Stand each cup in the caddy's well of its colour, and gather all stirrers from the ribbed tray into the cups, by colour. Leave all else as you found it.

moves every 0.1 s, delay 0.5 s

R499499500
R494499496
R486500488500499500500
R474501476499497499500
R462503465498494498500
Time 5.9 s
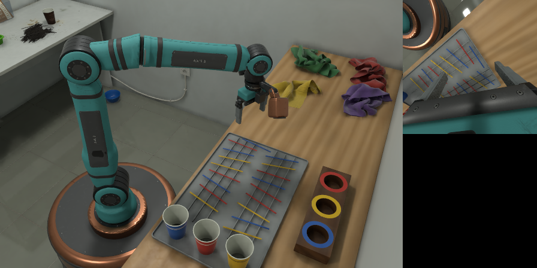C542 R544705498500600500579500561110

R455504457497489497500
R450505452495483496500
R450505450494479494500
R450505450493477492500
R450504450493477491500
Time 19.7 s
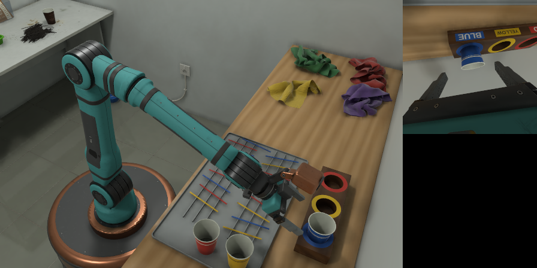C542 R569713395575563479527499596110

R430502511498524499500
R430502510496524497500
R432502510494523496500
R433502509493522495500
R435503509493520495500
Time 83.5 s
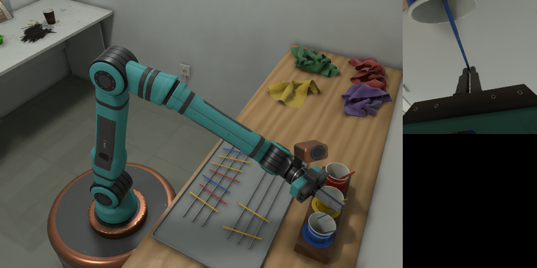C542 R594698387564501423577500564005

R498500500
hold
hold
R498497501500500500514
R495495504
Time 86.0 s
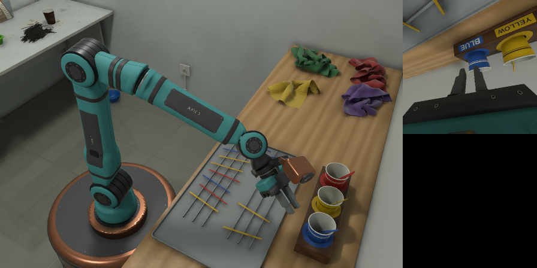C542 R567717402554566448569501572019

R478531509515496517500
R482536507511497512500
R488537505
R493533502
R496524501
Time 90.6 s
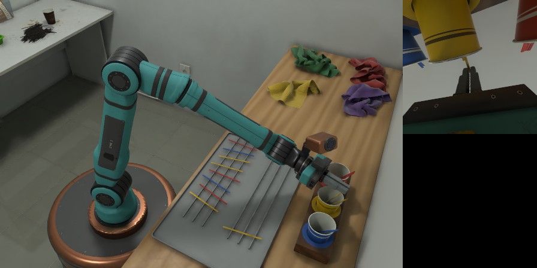C542 R609709413576510436564500577005

R498497502500500500511
R496496504
R491492509
R486489516501500501500
R482489529503498504500
R480492539506497508500
R482497542510495512500
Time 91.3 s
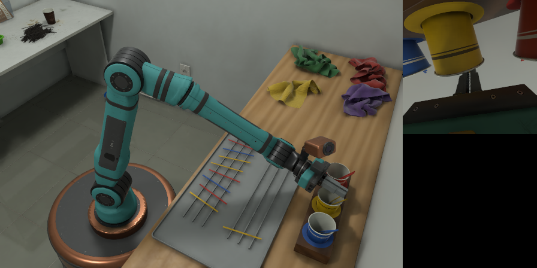C542 R608712413576510436564500577005

R485503540513494516500
R489506535514493518500
R492507534513492518500
R493508532513492518500
R493509532512492518500
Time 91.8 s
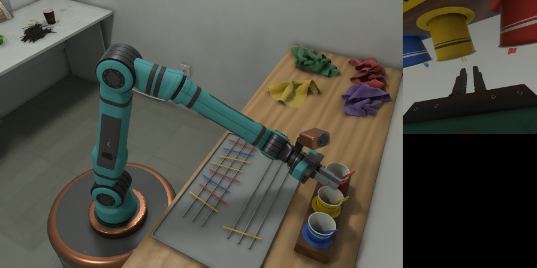C542 R603709421577515437563500577016

R493510532512492518500
R493510532512492519500
R493512533512492520500
R493512534512492521500
R492513534512492521500
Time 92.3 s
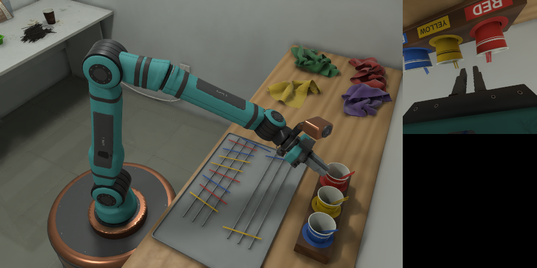C542 R599711435575543449556501583016

R492513534511492521500
R491514533511492521500
R491515532510492522500
R491515531510492522500
R490516531509492522500
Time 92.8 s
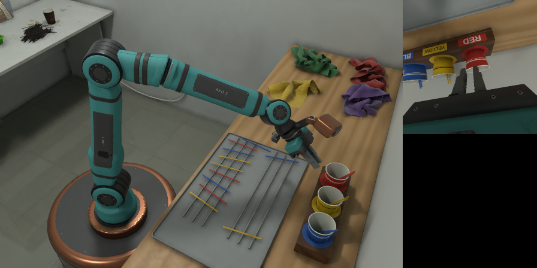C542 R596716448564569465547501588016

R490522532508492521500
R490528533507493519500
R492535528505495514500
R495538519503497509500
R497534510
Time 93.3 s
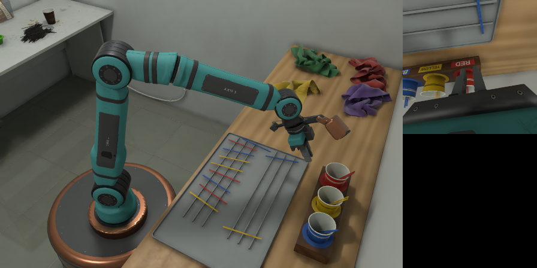C542 R593723461543589482537501593016

R498528504
R498518501
hold
hold
hold
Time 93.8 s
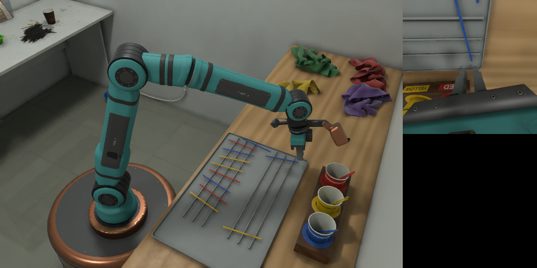C542 R590735473521598493528501596016

hold
R499498500500500500491
hold
hold
hold
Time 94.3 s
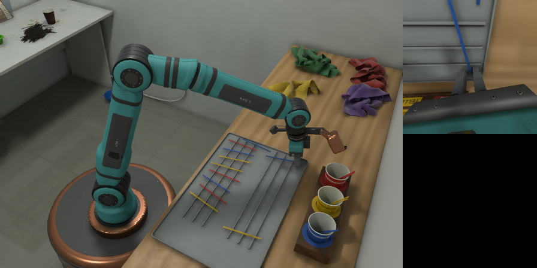C542 R590743474520598494528501596016

R499496500
R499486499
R498475495500500499500
R499462485500501497500
R499455473498503494500
R500453461496506489500
R501454455494509484500
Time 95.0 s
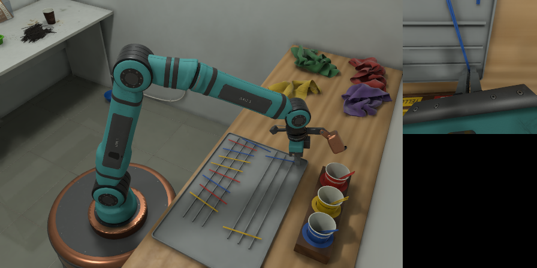C542 R590742474519598494528501596005

R501459452493510481500
R501462453492511480500
R501465453491511480500
R501466454490511480500
R501467453489511480500
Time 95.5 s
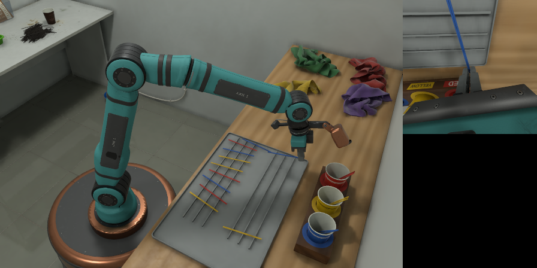C542 R590729467525597492530500595005

R501467452489511480500
R500468452488511481500
R500467452488511481500
R499467452487511482500
R499467452486511482500
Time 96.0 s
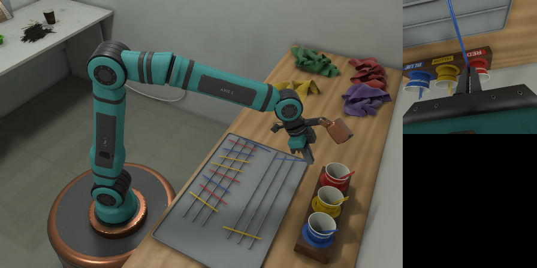C542 R591714447547585477544500590005

R498468452486511483500
R498467452485511483500
R498468451485511483500
R497470448484511484500
R497473444485511485500
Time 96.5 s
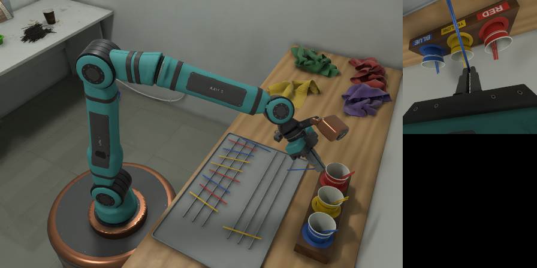C542 R592701428562565457558500582005

R496481440486510487500
R496499439489507490500
R496519446492505494500
R497540462
R498551479
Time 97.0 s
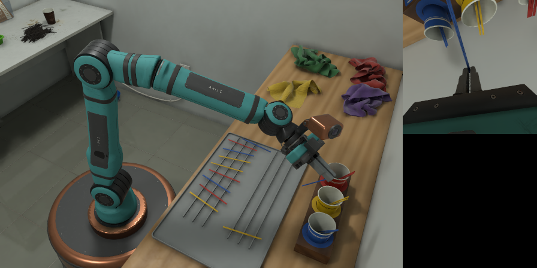C542 R592689407566540436570500572005

R499553491
R498547498
R499538500
R498527501
hold
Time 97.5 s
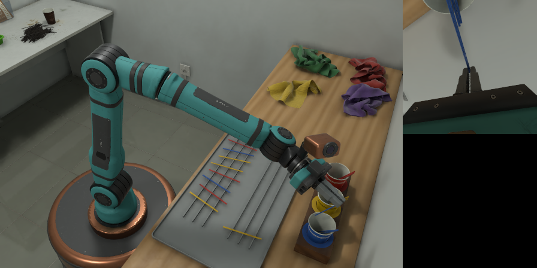C542 R591691385563522425576500565005

R499507500
hold
hold
hold
R497497502500500499514
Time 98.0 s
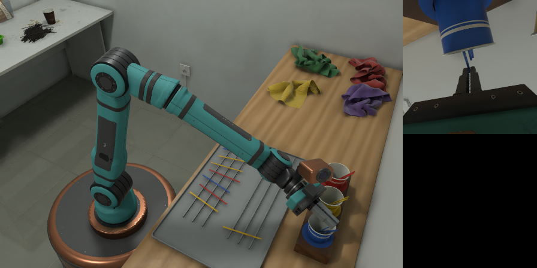C542 R591709383563521425577501564005

R495495504
R489491508
R482488512501500501500
R471490515505500504500
R463493516510501508500
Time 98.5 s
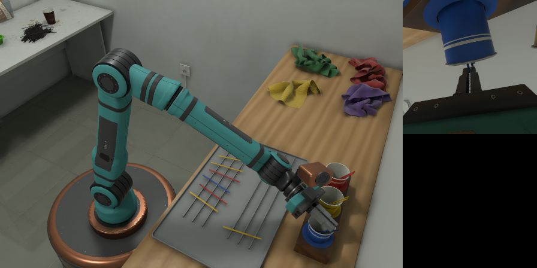C542 R591711383563521425577501564005

R463499513514501511500
R467504510517501514500
R472508506518500515500
R474510505518499515500
R473511505518498514500
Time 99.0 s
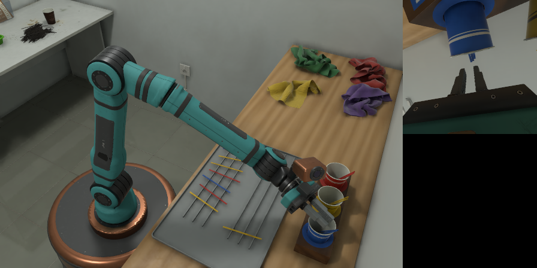C542 R585709387562524425577500564019

R472512505519496515500
R471514504519494516500
R472514504518491516500
R472514504517489516500
R472514505516487515500
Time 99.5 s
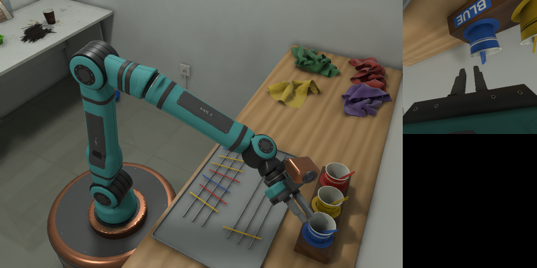C542 R574711390555549432577501564019

R473515505514485515500
R474516505513483514500
R476516505511482514500
R477517504510481514500
R476520503508481513500
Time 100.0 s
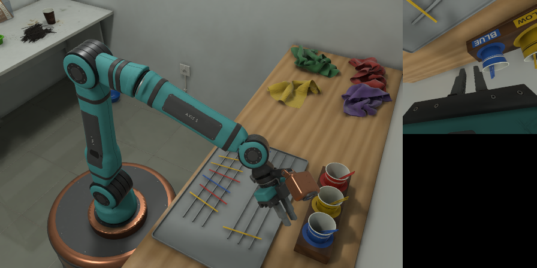C542 R563717391546574452571501570019

R475526502507481513500
R478533502505484510500
R484538501
R491537501502495503500
R495530501
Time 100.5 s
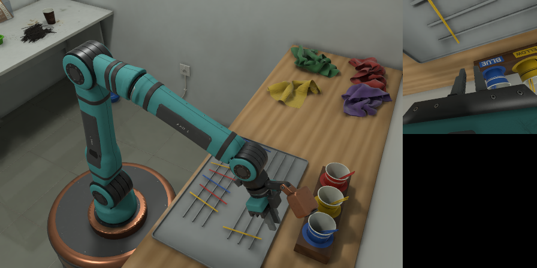C542 R552724392537590476553500585019

R497519500
R498510501
R499503500
hold
hold
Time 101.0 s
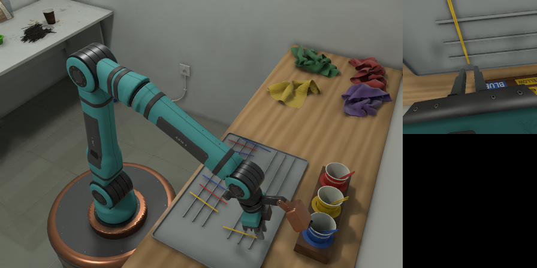C542 R545737393529595489536500593019

hold
R499499500500500500488
hold
hold
hold
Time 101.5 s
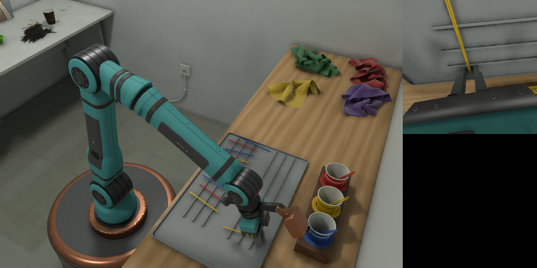C542 R545742393529595489535500594019

hold
R499492501
R500481501
R504465502499502498500
R511452503498505495500
R517448505496510491500
R523449505494513487500
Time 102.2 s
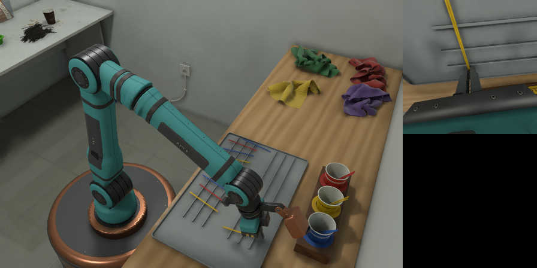C542 R545742393529595489535500594005

R526456506492516485500
R528460505490516484500
R529463506489516483500
R530464506488514483500
R532464507487513482500
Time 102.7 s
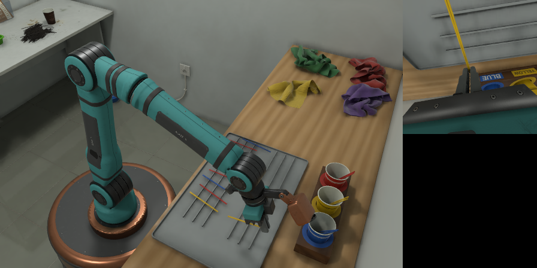C542 R550726394535592483543500590005

R533464508486511482500
R535464508485509482500
R536465509484507482500
R537465510483504481500
R537466510482502481500
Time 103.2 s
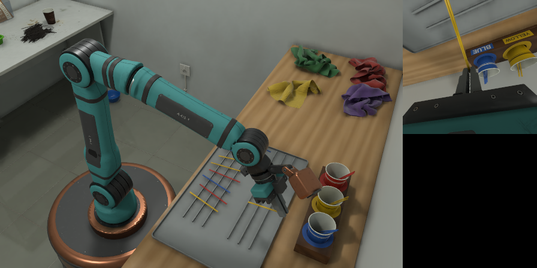C542 R560712396547580464560500580005

R537468511483499481500
R536470511483498482500
R537473512484496482500
R538474512484496482500
R542482515485495483500
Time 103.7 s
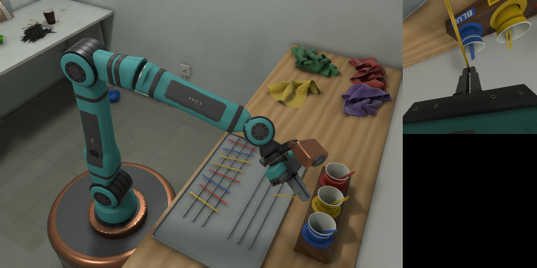C542 R575698399559556443569500572005

R548496517487496486500
R547516517491496489500
R535538512
R519551506
R506553502
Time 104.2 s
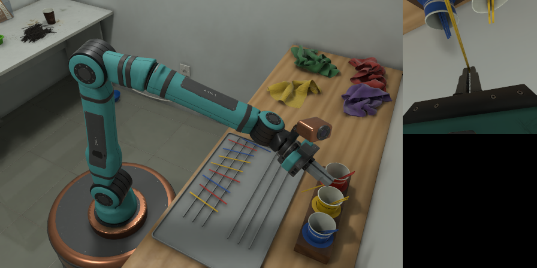C542 R590687404572526435567500574005

R501548501
R499538500
R499527500
R498514500
hold
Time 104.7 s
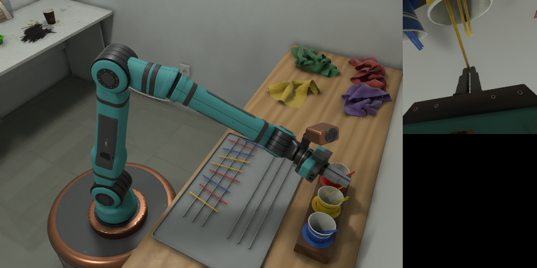C542 R605700409576511436564500577005

hold
hold
R497497501500500500514
R495496503
R489492507
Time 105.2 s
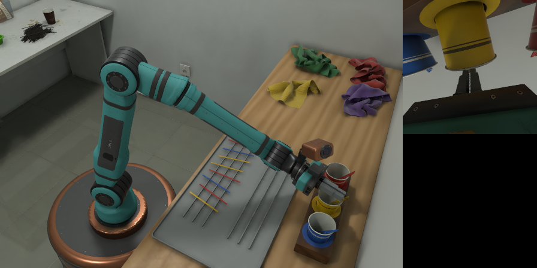C542 R605711409577511436564500577005

R482489513
R468488520503500503500
R457491526506499508500
R454497528510498513500
R457502526513498516500
R463506522514497517500
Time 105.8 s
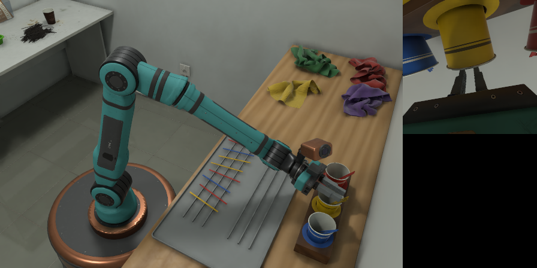C542 R604711410576511437564500577019

R468507519514497517500
R470507517514497517500
R471507517513497517500
R470509517513497517500
R468509518514497518500
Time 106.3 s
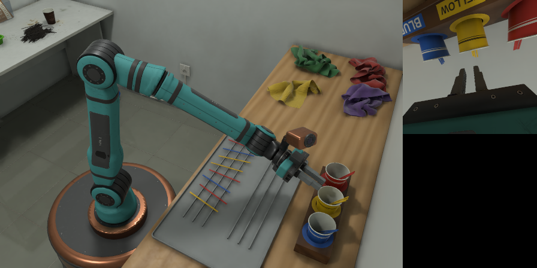C542 R589709419575525439563500578019

R466511519515497519500
R465511521515497520500
R464511522515496521500
R463512522515496521500
R463512521515496521500
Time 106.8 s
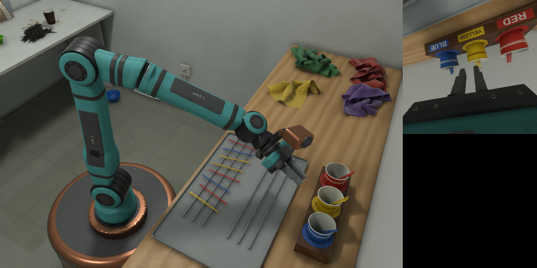C542 R577712426568552449560501580019

R463511521515497521500
R463511520515497522500
R463512520514497522500
R462514519514497522500
R462515519513497522500
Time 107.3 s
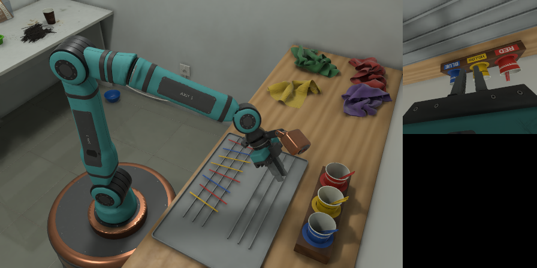C542 R564717434551578464556501583019

R461518519513497521500
R459525521512497520500
R460532520510498516500
R468537515506499511500
R479537509
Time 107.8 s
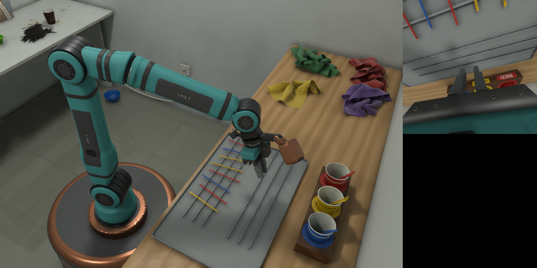C542 R549723442527595484552500585019

R490532504
R496524501
R498514500
hold
hold
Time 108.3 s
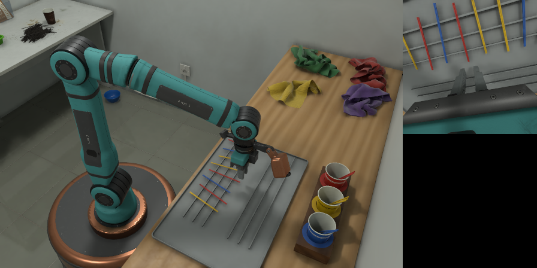C542 R534733450502600499549500587019

hold
R499499500500500500488
hold
hold
R499498500500500500497
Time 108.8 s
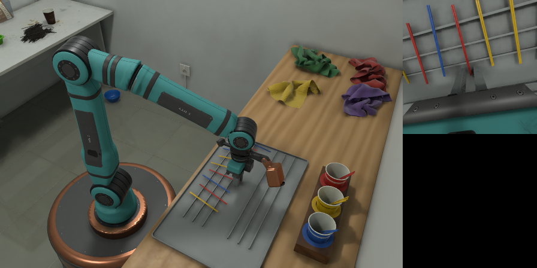C542 R532743451500600500549500587019

hold
R500491500
R501480500500500500509
R510467499499500498500
R522456498497500495500
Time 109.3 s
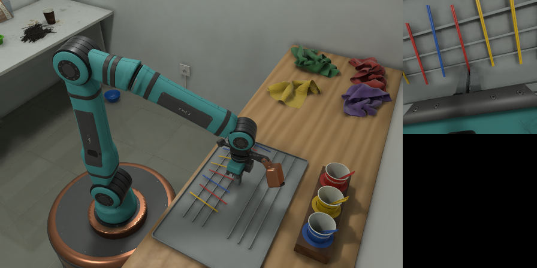C542 R531743451500600500549500587004

R536452496495501491500
R545453494492501485500
R549457493489502481500
R550460493488502479500
R550462492487502478500
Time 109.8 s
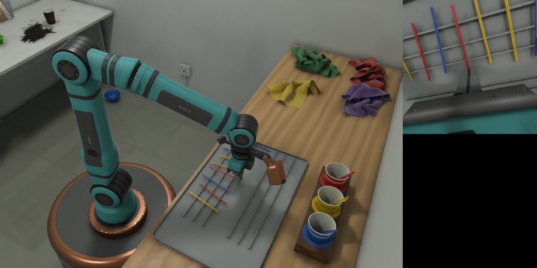C542 R532739450500600500549500587005

R550463492487502478500
R550464492486502477500
R550464493486502477500
R550465493486501477500
R550465493486502478500
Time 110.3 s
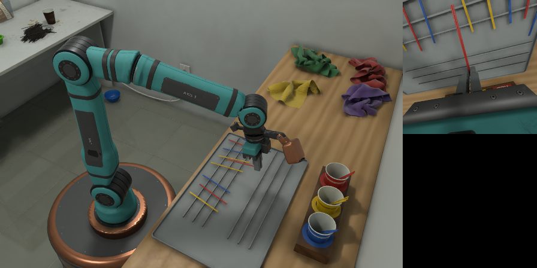C542 R550721448519597489551500586005

R550465493486502478500
R550465493486502478500
R550465493486501478500
R550465493485501478500
R553467494485501478500
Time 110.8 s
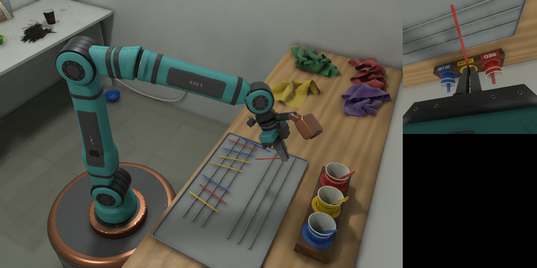C542 R572705445549582469553500585005

R557470494486502479500
R561483494488501482500
R562500494491501487500
R550524495494500492500
R533544496
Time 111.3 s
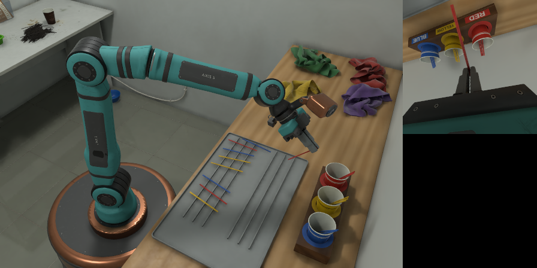C542 R591693442567559455556500583005

R515554498
R505554499500500499500
R501545500
R499536500
R498523500
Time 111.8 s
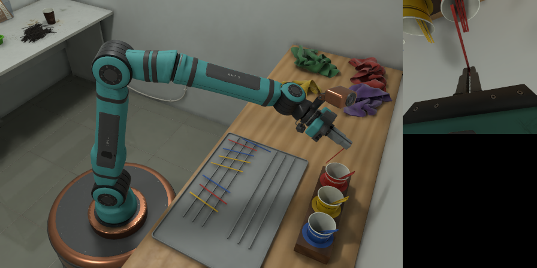C542 R615689440576536446557500582005

hold
hold
hold
hold
R498498502500500500514
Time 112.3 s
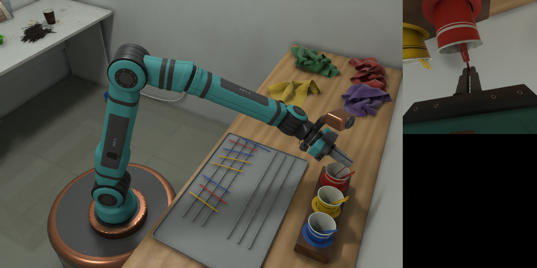C542 R619709439577534446557500582005

R495496503
R489492507
R481489511
R467488518502499503500
R456491523504498506500
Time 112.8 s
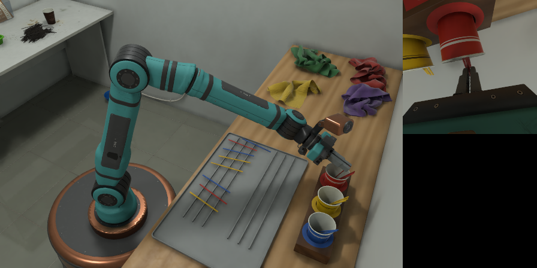C542 R619712439577534446557500582005

R451497525508496512500
R452502524511495516500
R456507522513494519500
R458508521513494520500
R459509520513494520500
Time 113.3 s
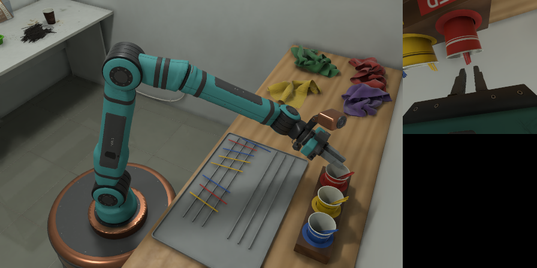C542 R613710443577536447557500582019

R459510520512494521500
R459511520512494521500
R459512520512494521500
R458512520512493521500
R458512520511493522500
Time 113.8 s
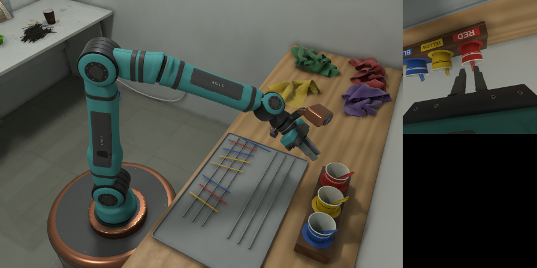C542 R594711452569559458551500586019

R458513519511494522500
R458513519510494522500
R458514518510494522500
R457514517509494522500
R457516517509494523500
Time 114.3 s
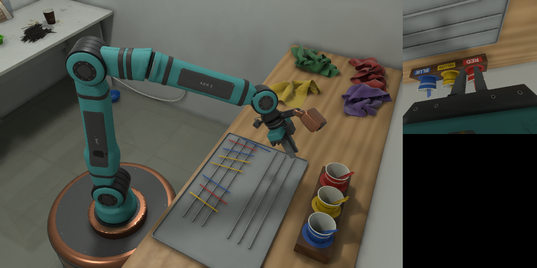C542 R578717460551582475544500590019

R457519517508495523500
R456526517507495520500
R458532516506496517500
R467537512
R478537507502499506500
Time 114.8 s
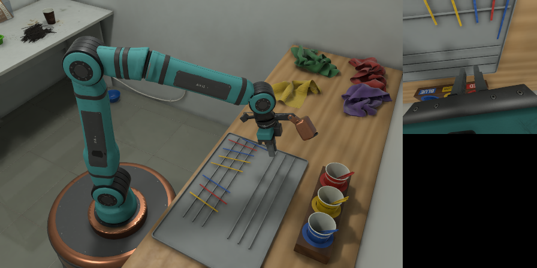C542 R559723468522597492535500594019

R489533503
R495525501
R498515501
hold
hold
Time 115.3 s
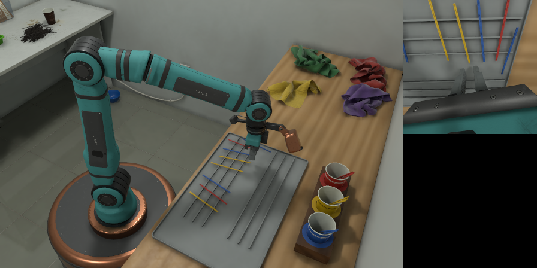C542 R546735473502600500530500596019

hold
hold
R499499500500500500488
hold
hold
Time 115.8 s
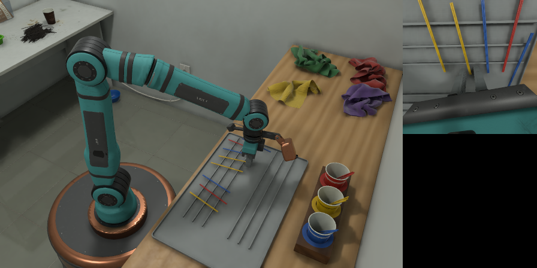C542 R544743474500600500530500596019

hold
R499492500
R499482499
R503467496499501498500
R510454489498502495500
R519447482496503490500
